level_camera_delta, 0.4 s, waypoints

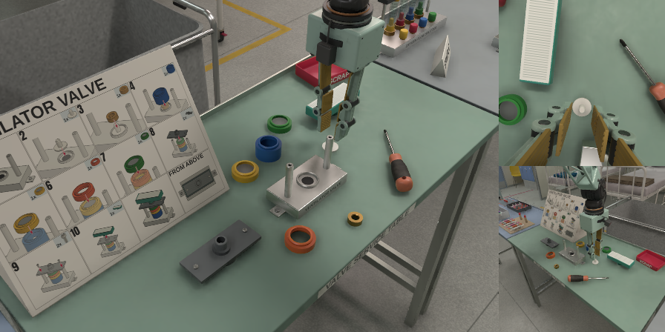R 176 672 907, 0 100 0, 71 0 -71, 34. Camera 736, 0 66 75, 100 0 0

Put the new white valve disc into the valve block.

R500526499500500500500
